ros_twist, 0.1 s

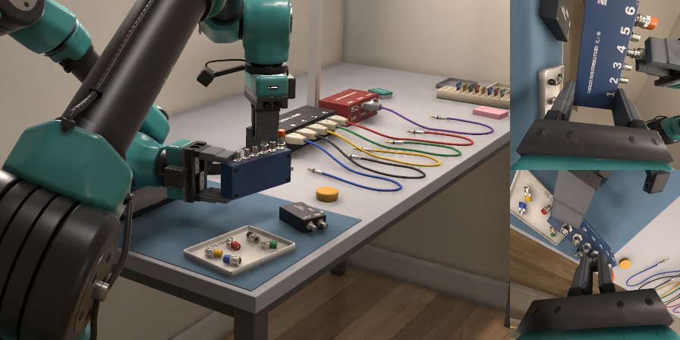R 750 -18 166, 0 0 -100, 72 70 0, 12. L 684 18 96, 9 -100 1, 1 1 100, 60. Camera -427 -697 563, 81 48 -33, 51 -86 1

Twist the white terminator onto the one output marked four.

right_twist: {linear: {x: 0.001, y: 0.000, z: -0.009}, angular: {x: 0.00, y: 0.00, z: -1.84}}
right_gripper: {position: 0.000}
left_twist: {linear: {x: 0.000, y: 0.000, z: 0.000}, angular: {x: 0.00, y: 0.00, z: 0.00}}
left_gripper: {position: 0.050}
